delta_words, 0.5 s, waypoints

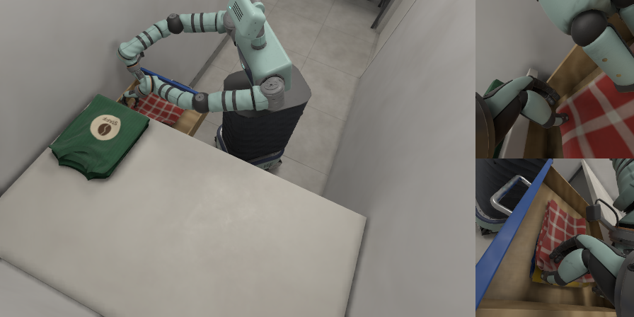R -381 1139 970, -8 99 8, 66 11 -74, 28, tips 13 19 104, 18 60 105, 3 60 105. L -438 1139 849, -20 95 -22, 98 18 -12, 29, tips 13 -18 104, 18 -60 105, 3 -60 105. Base. Camera 1898, 9 89 45, 99 -10 0

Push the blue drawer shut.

R up 49 away 5 tipaway 0 open 1t500500500i500500500m500500500 L up 49 away 4 tipleft 2t500500500i500501501m500500500 B500500500
